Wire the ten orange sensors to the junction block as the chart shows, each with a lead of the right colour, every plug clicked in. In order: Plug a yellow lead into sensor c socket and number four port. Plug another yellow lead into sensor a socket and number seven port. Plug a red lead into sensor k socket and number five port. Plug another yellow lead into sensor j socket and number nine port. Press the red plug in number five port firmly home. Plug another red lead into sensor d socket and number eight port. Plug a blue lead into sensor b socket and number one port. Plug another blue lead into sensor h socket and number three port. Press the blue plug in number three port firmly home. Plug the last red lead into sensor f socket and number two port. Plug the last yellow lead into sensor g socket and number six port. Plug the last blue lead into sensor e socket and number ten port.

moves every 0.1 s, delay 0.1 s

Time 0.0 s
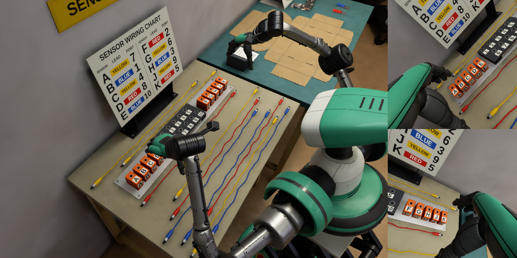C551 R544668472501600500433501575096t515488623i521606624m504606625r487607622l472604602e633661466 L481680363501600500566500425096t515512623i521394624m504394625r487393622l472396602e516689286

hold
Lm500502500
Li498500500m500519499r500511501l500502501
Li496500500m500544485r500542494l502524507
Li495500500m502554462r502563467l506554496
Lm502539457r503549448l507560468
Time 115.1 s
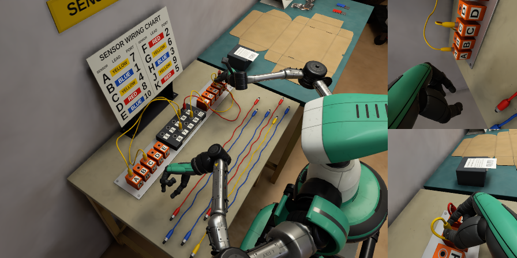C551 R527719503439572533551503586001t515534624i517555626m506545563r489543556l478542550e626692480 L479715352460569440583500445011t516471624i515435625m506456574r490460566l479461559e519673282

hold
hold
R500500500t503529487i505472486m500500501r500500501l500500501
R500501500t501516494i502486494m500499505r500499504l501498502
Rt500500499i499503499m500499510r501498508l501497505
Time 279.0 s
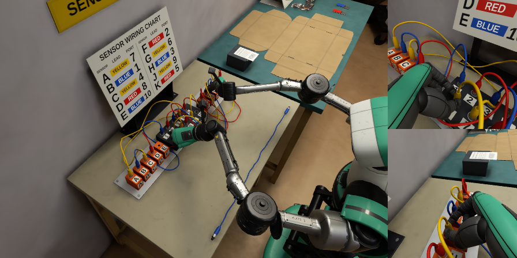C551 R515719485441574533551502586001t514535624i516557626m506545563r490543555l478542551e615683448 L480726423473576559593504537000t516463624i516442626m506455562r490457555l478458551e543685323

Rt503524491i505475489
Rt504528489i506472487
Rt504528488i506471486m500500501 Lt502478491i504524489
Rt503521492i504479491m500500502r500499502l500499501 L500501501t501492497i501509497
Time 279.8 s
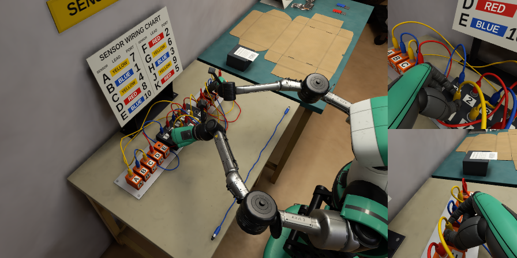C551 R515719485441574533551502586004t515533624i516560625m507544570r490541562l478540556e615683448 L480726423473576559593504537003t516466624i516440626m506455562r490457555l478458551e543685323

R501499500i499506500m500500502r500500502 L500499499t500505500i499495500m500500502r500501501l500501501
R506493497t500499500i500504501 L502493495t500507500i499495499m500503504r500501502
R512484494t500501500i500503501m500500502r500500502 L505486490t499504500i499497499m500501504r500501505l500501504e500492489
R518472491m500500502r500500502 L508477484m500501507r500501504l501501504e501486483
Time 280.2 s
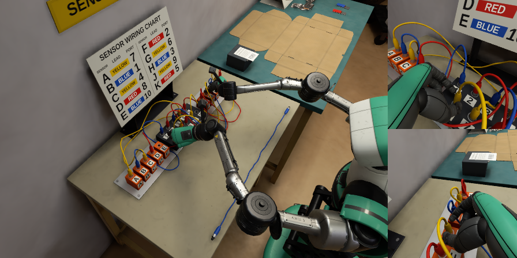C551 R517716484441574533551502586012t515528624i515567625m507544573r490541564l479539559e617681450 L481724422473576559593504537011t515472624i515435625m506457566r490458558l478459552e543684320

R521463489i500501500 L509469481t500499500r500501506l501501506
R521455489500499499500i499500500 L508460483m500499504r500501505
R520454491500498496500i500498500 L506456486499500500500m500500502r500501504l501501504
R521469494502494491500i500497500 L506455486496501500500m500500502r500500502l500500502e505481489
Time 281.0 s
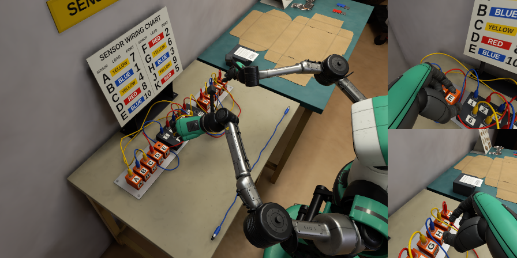C551 R535697478453584529535488593010t515529624i515565626m507544574r490541566l479539559e631668459 L488698406476583550595510530010t515471624i515435625m507457574r490460566l478461559e546672307

R523506499503489484500 L509505474484507501500
R523505498503488484500 L510505474484508501500
R524505498503488484500 L510506475484508501500e505495483
R524505498504489484500e517494507 L510506475484507501500
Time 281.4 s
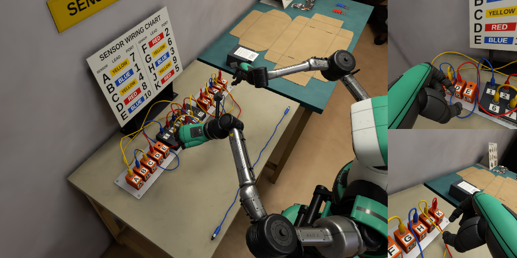C551 R545699478468591527516477596010t515529624i515565626m507544574r490541566l479539559e639666464 L492700395478592533597517517010t515471624i515435625m507457574r490460566l478461559e547671300

R524507499504489483500 L510506475484507501500
R523504498504489484500 L510505475484508502500
R524506498503489484500 L510507474483508501500
R523506498503489484500 L510506474484507501500
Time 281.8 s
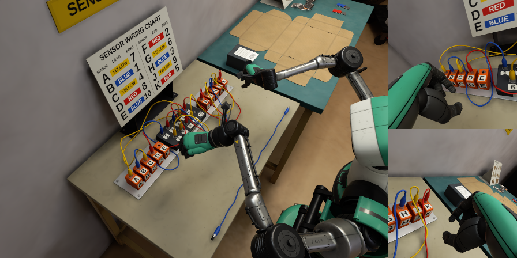C551 R555702477485595528495471595010t515529624i515565626m507544574r490541566l479539559e645664466 L496703384479597513598521502010t515471624i515435625m507457574r490460566l478461559e549670294

R523506498504489484500 L510506475484507501500
R523506498504489484500 L510507475484507501500
R523506498504489484500 L510507474483507501500
R523506498504489484500 L510506474483507501500
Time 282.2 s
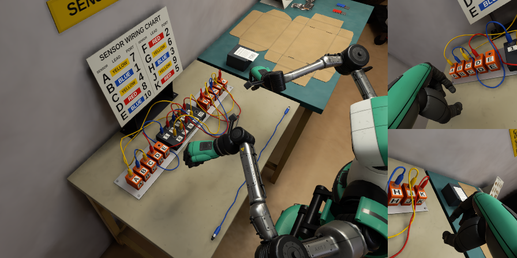C551 R564704477499595532476469592010t515529624i515565626m507544574r490541566l479539559e650663468 L499705374478597496597521489010t515471624i515435625m507457574r490460566l478461559e550671289

R524507497504489484500 L510507475484508501500
R524506497503489484500 L510507475484508501500
R524507497503489484500 L510507474484507501500
R523506497503489484500 L510506475484507501500e507501485
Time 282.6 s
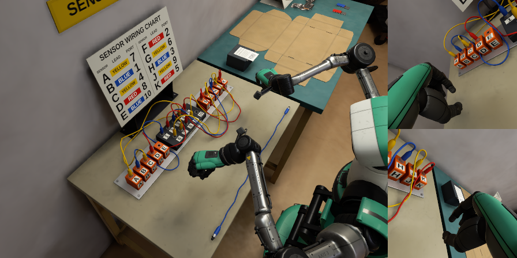C551 R576707476516591539452473584010t515529624i515565626m507544574r490541566l479539559e658663471 L504708362474593475594519472010t515471624i515435625m507457574r490460566l478461559e553673282

R523507498504489484500 L511508475484507501500
R524507498504488484500 L511507475484507502500
R524507497504488484500 L511508474484507501500
R524506497503489485500 L510507475484507501500
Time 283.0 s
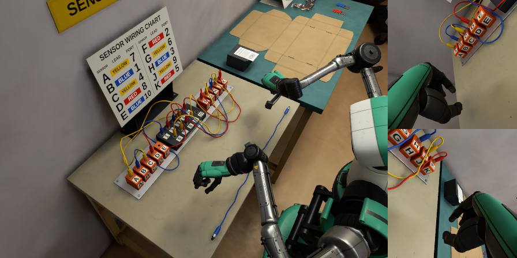C551 R586709475529583548434481573010t515529624i515565626m507544574r490541566l479539559e664664472 L508711351469585458590513459010t515471624i515435625m507457574r490460566l478461559e556675275

R523507497503490485500 L510507476485507501500
R521506498503490486500 L509507478486506501500
R519506498503491487500 L508506481488505501500
R517505498502493489500e511499500 L506504484490505501500
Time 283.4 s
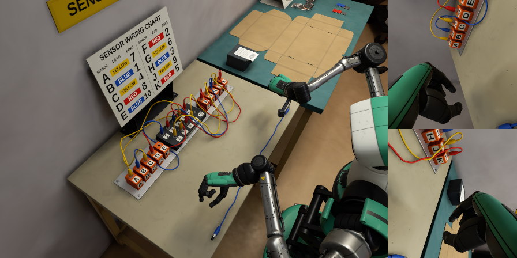C551 R595712475537574556422492562010t515529624i515565626m507544574r490541566l479539559e670665473 L511713341463575445586505449010t515471624i515435625m507457574r490460566l478461559e558680270

R514504498502494491500 L506504486491504500500
R511503498502495493500 L505504489493503500500
R508502499501496495500 L503503492495502500500
hold
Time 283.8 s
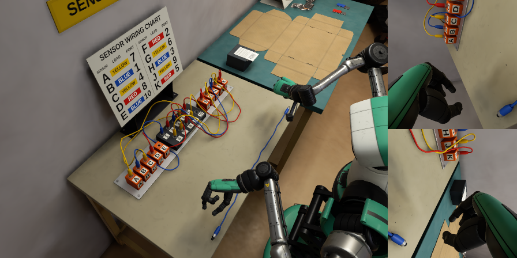C551 R599713474540569561417499555010t515529624i515565626m507544574r490541566l479539559e674665474 L513714336460569440583500445010t515471624i515435625m507457574r490460566l478461559e560682267

R501500500500500499500 L501500499499500500500
hold
hold
hold
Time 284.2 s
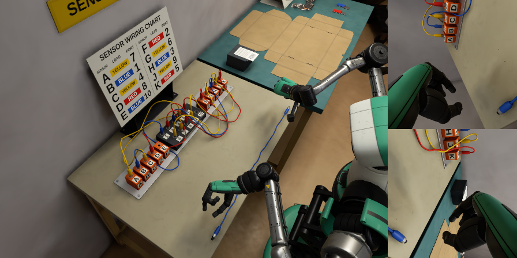C551 R600713474540568561417500555010t515529624i515565626m507544574r490541566l479539559e674665474 L513714336460568439583500445010t515471624i515435625m507457574r490460566l478461559e560682267

hold
L500499499
L501499499
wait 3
B496500500
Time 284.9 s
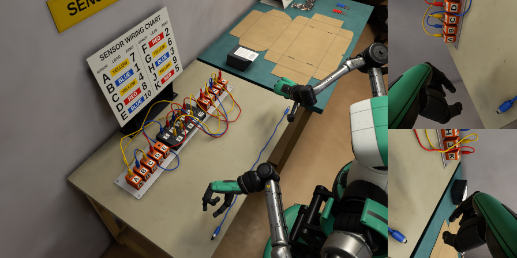C551 R600713474540568561417500555010t515529624i515565626m507544574r490541566l479539559e674665474 L514714336460568439583500445010t515471624i515435625m507457574r490460566l478461559e560683266

B485501499
R502499499 L501499499 B473502499
B470503498
B480502499
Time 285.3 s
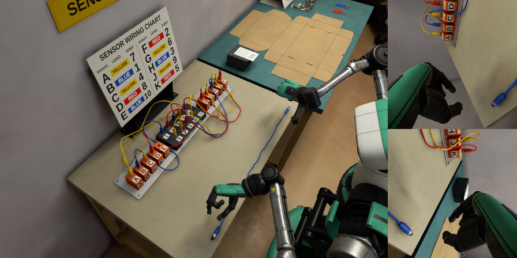C551 R607713469540568561417500556010t515529624i515565626m507544574r490541566l479539559e681665468 L521714331460568439583500444010t515471624i515435625m507457574r490460566l478461559e567683262

hold
hold
hold
hold
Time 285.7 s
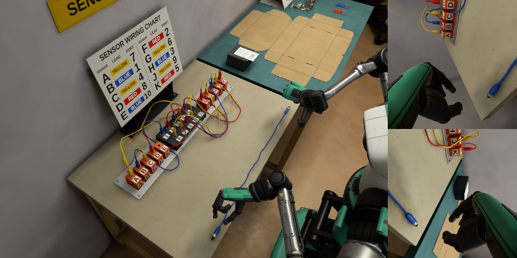C551 R608714469541568561417500556010t515529624i515565626m507544574r490541566l479539559e682665467 L521715330460569439583499444010t515471624i515435625m507457574r490460566l478461559e568683260

hold
hold
hold
hold
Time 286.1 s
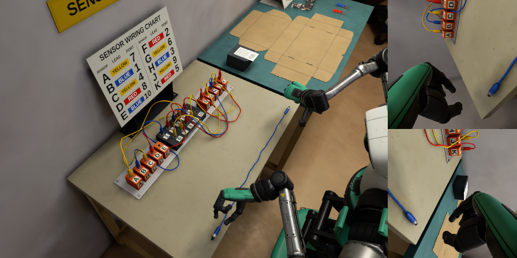C551 R609713468540568561417500556010t515529624i515565626m507544574r490541566l479539559e683665467 L522714330460569439583500444010t515471624i515435625m507457574r490460566l478461559e569683260

hold
hold
R501507499 L501507499
R501516500 L500516500
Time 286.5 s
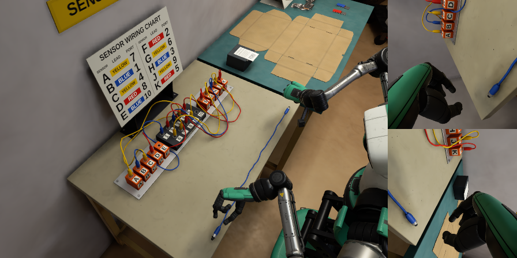C551 R609714468540568561417500556010t515529624i515565626m507544574r490541566l479539559e682665467 L522715330460569439583500444010t515471624i515435625m507457574r490460566l478461559e568683260

R500524500 L500524500
R501526500 L501526499
R501526499 L501526499
R501522499500499500500 L501522499
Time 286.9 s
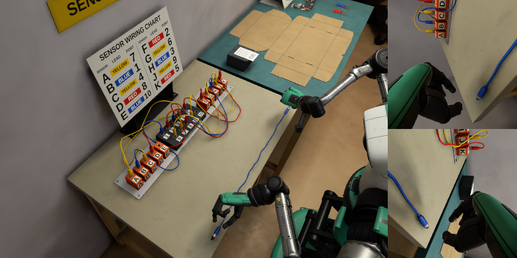C551 R609724468541568561417500556010t515529624i515565626m507544574r490541566l479539559e680668469 L522725330460569439583500444010t515471624i515435625m507457574r490460566l478461559e568686260

R501518500 L501518500
R501513500 L500513500
R501507500 L500508500
hold
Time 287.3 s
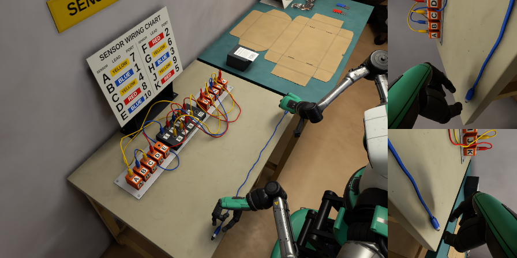C551 R609730468540568561417500555010t515529624i515565626m507544574r490541566l479539559e679670469 L522731330460568439583500444010t515471624i515435625m507457574r490460566l478461559e568687260

R500500500
hold
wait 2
R500507500 L500506500
R499514501 L499513501
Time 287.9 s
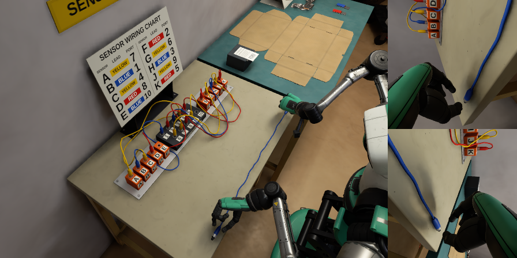C551 R609730468540568561417500555010t515529624i515565626m507544574r490541566l479539559e678670469 L522731329460569439583500444010t515471624i515435625m507457574r490460566l478461559e568688260

R499517501 L499517501
R499515500 L499515501
R500512500 L500512500
R500509500 L501508500
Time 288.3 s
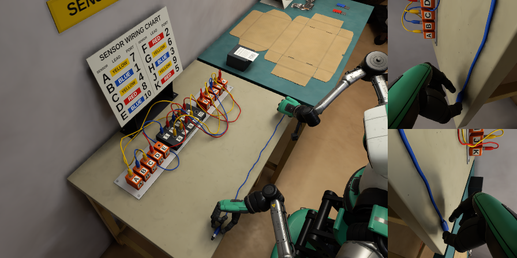C551 R609737468540568561417500555010t515529624i515565626m507544574r490541566l479539559e676672470 L522738330460568439583500444010t515471624i515435625m507457574r490460566l478461559e567689261

L501504500
hold
Li500501500
Rt501499501 Lt501496499i501505499m500500499r500500499l500500499
Rt501501501i501497500 Lt502491498i502510498m500500497r500500497l501500497
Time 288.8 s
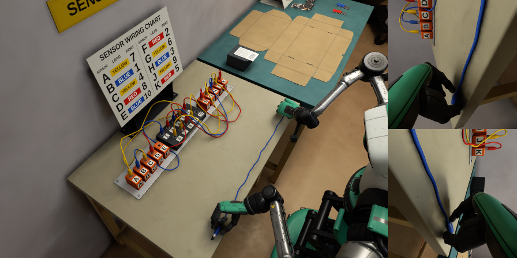C551 R609738469540568561417500555010t514529624i515565626m507544574r490541566l479539559e675673470 L522739330460568439583500444010t514471624i515435625m507457574r490460566l478461559e566689261

Rt501504500i501494500 Lt502484496i503516495
Rt501506500 Lt502483494i503518493m500500497r500500497l501499497
Rt501506500i501493500 Lm500500497r500500497
Rt500505500i501492500 Lt502485495i503516494m500500497l500500498
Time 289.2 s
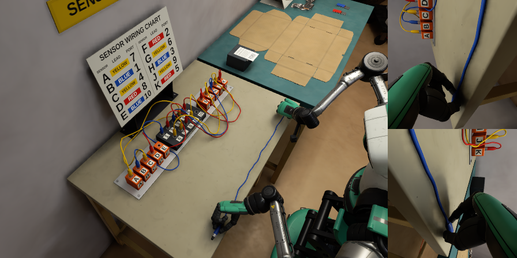C551 R609738469540568561417500555005t515532625i515562626m507544574r490541566l479539559e675673470 L522739330460568439583500444000t515464623i516441624m507457571r490460563l479461556e566689261

Rt500501499i501492499 Lm500500497r500500497l500500498
Rt501508497i502490496m500500499r500500499 Lt502484495i503517494m500500497l500500498
Rt502516494i503483493m500500497r500500497l500500498 Lm500500497r500499497l500499498
Rt503523491i504478490 L500502500
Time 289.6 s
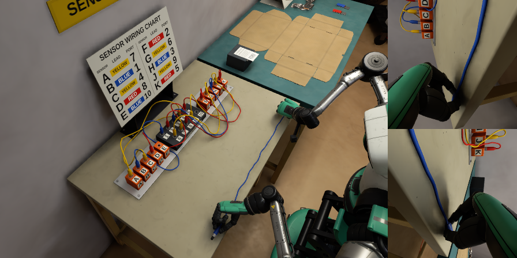C551 R608738469540568561417499555001t515534624i516559626m507544573r490541565l479539559e675673470 L522739330459568439583500444000t516464623i517441624m507457566r490460559l479460553e566689261

Rm500500497r500500497l501500497 Lt502484494i502518493m500499498r500499498l500499498
Rm500500497r500500497
Rt503520493m500500497l501501498
Ri501477490m500500497r500500497l500500498 Lm500499499r500499499l500499499
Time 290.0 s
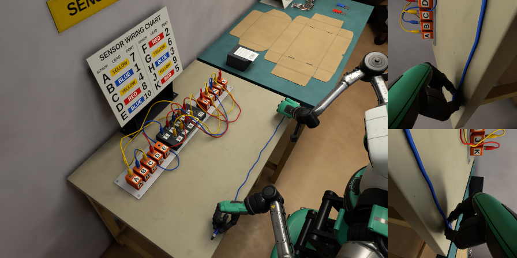C551 R609737469540568562417499555000t513537623i519558626m507544569r490540561l479540556e676672470 L522739330459568439583500444000t515464623i516441624m507456564r490459557l478459551e566689262

hold
Rt506520492i502478490m500500497r500501497l500500498
hold
R500500500500500500500t506522492i504479491m500500497r500501498l500501498 L499500500
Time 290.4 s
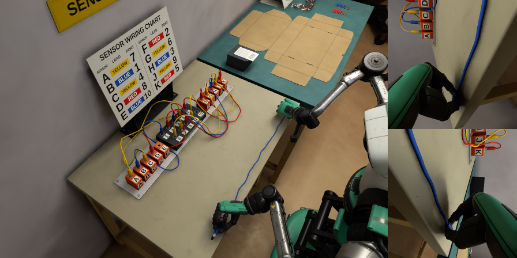C551 R609738469540568562417499555000t514536624i516558626m507544566r490541558l479540554e675673470 L522739330459568439583500444001t515464623i516441624m507455563r490458556l478458551e566689261

R497494502 L496492502
R492485504 L492481506500499500500
R487472507500501501500t504518494i503482493m500501499r499501499l500501499 L487468511501499501500t502486495i502514495r499499499
R483465508499501503500t503512496i502488496m500501499e499484493 L484461515504498501500t501493498i501508498m500500499
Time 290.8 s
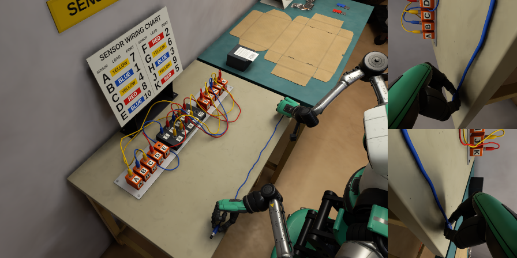C551 R607734470540568561417499555000t516536624i516558626m507544564r490541557l478541552e676671469 L520735331460569439583500445001t515464623i516441625m507455563r490458556l478458551e565686263

R476462505497503507500t502510497i501490497r500501499l500501499e495485493 L482462520509495502500t501495498i500506498
R470464501495505511500r500501499 L482466523513491502500
R466468497493507513500 L483470525516489503500
R465469496492507514500t501510497 L484471525517489503500t501492498i501507498
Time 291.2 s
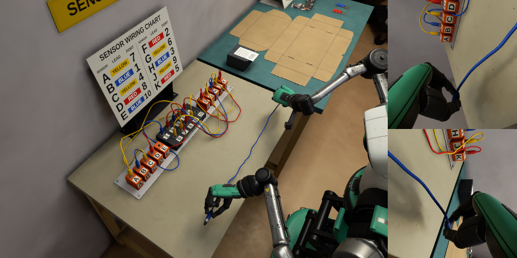C551 R596720471535575556420493560001t516535624i516559626m507545563r490543556l478542551e672666467 L513720340463575445588509453002t515465623i516441625m507455562r490457555l478458550e562680271

R465471495492507515500 L485472524517489503500
R466471495492507516500 L485473524517489503500
R466472495492507515500 L485474524517489503500e494487522
R466472495492507515500 L484474524516489504500e495486523
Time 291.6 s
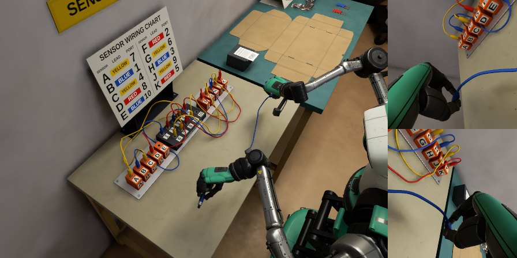C551 R581708468524587543429485569001t516535624i516559626m507545563r490543556l478542551e665663464 L506710351468585459593522472002t516465623i516440625m507455562r490457555l478458550e558675279

R466473494492508515500 L484473524517489504500
R467476495492508516500t501511497i502488496 L485476524517489503500
R467479496492507516500t500510497i501489496 L485479523517489503500
R467483497492507515500t500511497i501488496 L484482523516489503500
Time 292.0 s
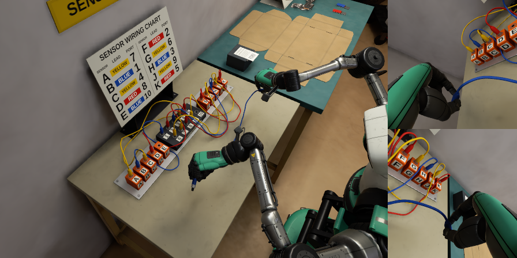C551 R567698466509595530441480578001t516535625i516559626m507545563r490543556l478542551e658661460 L500700361470592475595530493002t516465623i516440625m507455562r490457555l478458550e556671289

R466486497492507515500t501514495i502486495 L484486523516489504500
R466490497492507515500t502516494i503484494 L484490523517489504500i501509497
R467495498492507516500t502518493i503482493 L483495523517489503500t501490497i502511496e497498523
R467498498492507516500t502519493i504480492 L483497523517489503500t500492498i501509497
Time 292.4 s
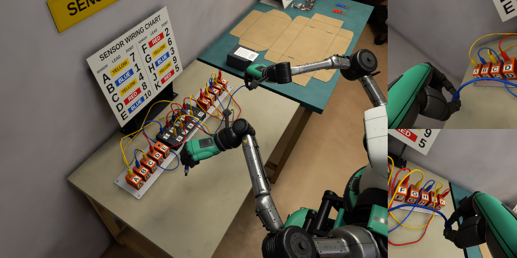C551 R553693464491598519454479586001t516536624i516558626m507545563r490543556l478542551e650662457 L493695371468594492593533516002t516465623i516441625m507455562r490457555l478458550e555671298

R467500499492508516500t502521492i504478491 L483499523517489503500t501489497i502511497
R467500499492508515500 L483501523517489504500t501487496i502512496
R467500498492507515500i501478490 L482501523517489504500t502485495i503515495
R467501498492507516500t505520492 L483501522516489503500t502483494i503517493
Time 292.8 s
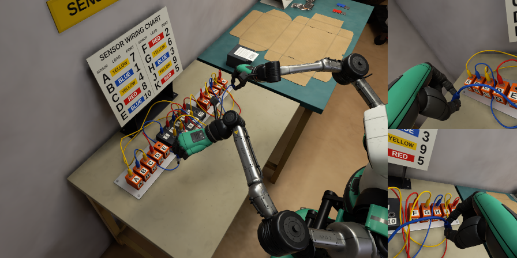C551 R538693463473596509468482593000t514536624i519558626m507545563r490543556l478542551e642665453 L485695381464593509588530538001t515464624i516441625m507455562r490457555l478458550e553672308

R467502498492507516500 L483500522516489503500t502482493i503519492
R467501499492508516500 L484500523517489503500e502502525
R467501499492508515500 L483501523517489504500
R467501498492508515500 L483501523517489504500
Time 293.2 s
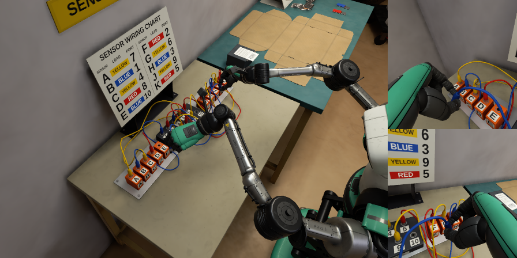C551 R524694462453588502481488597001t515536624i516557626m507545563r490543556l478542551e634669448 L478695391458588523579522557001t515464624i516442625m507455562r490457555l478458550e554674319

R467502498492507515500 L484502524517489503500
R468505498492507515500 L484501524517489503500
R471515498493507514500 L484502524516489503500
R476528498494506512500 L484506522515489503500
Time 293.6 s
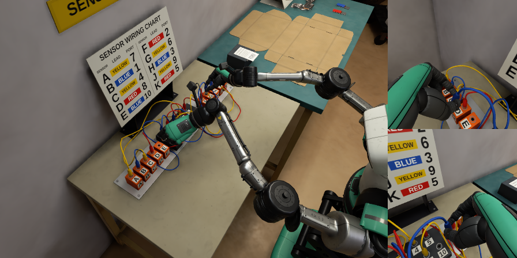C551 R510695461437577498493497600001t515536624i516557626m507545563r490543556l478542551e625675441 L471696401450579536568510573001t515464624i516441625m507455562r490457555l478458550e556677333

R485536499497503508500 L488519517512492503500
R494537500 L492532512509494502500
R499533500500500501500t503515495i502486495 L496535505t502484494i502515494
R500528500t503510497i501491497 L499531502t502491497i502509497
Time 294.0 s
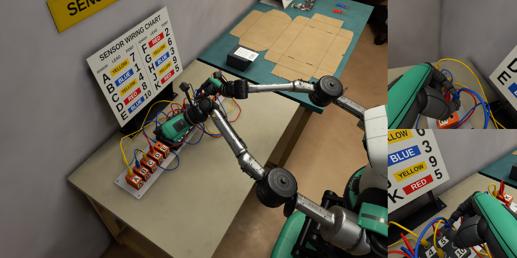C551 R504709461430571498497500600001t515535624i516558626m507545563r490543556l478542551e624682442 L466705408444571541559500581001t515464624i516441625m507455562r490457555l478458550e558684340

R501522499t501510497i502489496 L500524499500500501500t501493498i501507498
R501516500 L501519499e497505496
R501509500 L501509500
R501503500 L501503500
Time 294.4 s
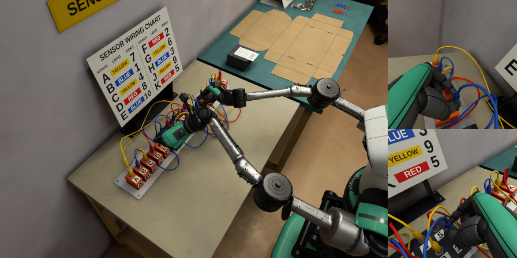C551 R504718461430571498497500600001t515535624i516558626m507545563r490543556l478542551e624685442 L466714408443571542559500581002t515465624i516441625m507455562r490457555l478458550e557686339

hold
hold
R500501501498501497500 L500502499501500500500
R500503501497501496500 L500504498503500501500
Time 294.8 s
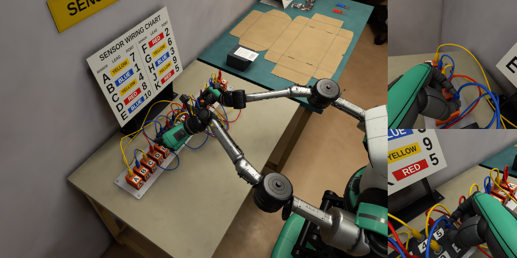C551 R504718461430571498497500600001t515535624i516558626m507545563r490543556l478542551e623685442 L466715408443571542559500581002t515465624i516441625m507455562r490457555l478458550e557687338

R500505500497500497500 L500505498
R501505499 L500504499
R501504500 L501503501
R501503500 L501503501
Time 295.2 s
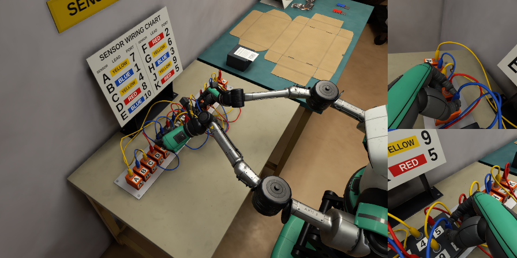C551 R504720461433574496498503600001t514535624i516558626m507545563r490543556l478542551e623686441 L466717408442569543559498581002t515465624i516441625m507455562r490457555l478458550e556688337

R500503500 L501503500
R500503500 L500502499
R500503500 L500502499
R500503500 L500503500
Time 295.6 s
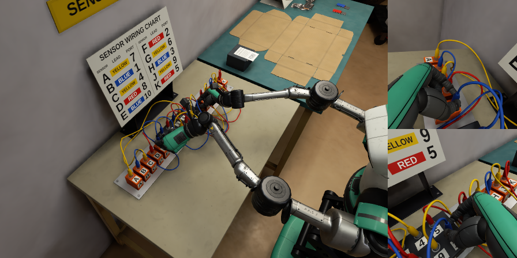C551 R504722461433574496498503600001t515535624i516558626m507545563r490543556l478542551e623686441 L466718408442569543559498581002t515465624i516441625m507455562r490457555l478458550e556688337

R500503500 L500503501
R499504500t502513496i502487495 L499504501t501491497i501509497
R498505500t502515495i502485494 L499505501t501489496i502511496
R498505500t502517494i503483493 L499505501t501487496i502513496
